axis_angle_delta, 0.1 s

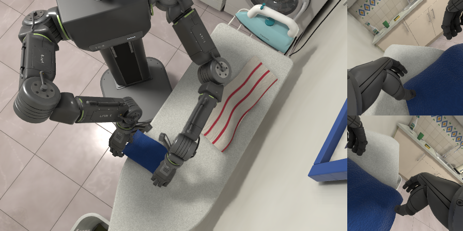R 474 -89 926, 8 4 -100, 60 -80 2, 45, tips 13 11 104, 18 69 105, 3 68 105, -10 68 102, -23 70 92. L 601 9 925, -6 -7 -100, -60 80 -2, 46, tips 13 -10 104, 18 -69 105, 4 -69 105, -10 -68 102, -23 -70 92. Camera 693 37 2003, -25 8 -96, 31 95 -1

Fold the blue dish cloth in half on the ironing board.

right position: 0.2 -0.3 3.3; rotation: -0.95 -0.31 0.09 0.1; gripper: 4.5; thumb: 0.0 -0.1 0.0; index: 0.0 0.0 0.0; middle: 0.0 0.0 0.0; ring: 0.0 0.0 0.0; little: 0.0 0.0 0.0
left position: 0.2 -0.3 3.3; rotation: -0.94 -0.31 0.11 0.1; gripper: 4.6; thumb: 0.0 0.0 0.0; index: 0.0 0.0 0.0; middle: -0.1 -0.1 0.0; ring: 0.0 0.0 0.0; little: 0.0 0.0 0.0
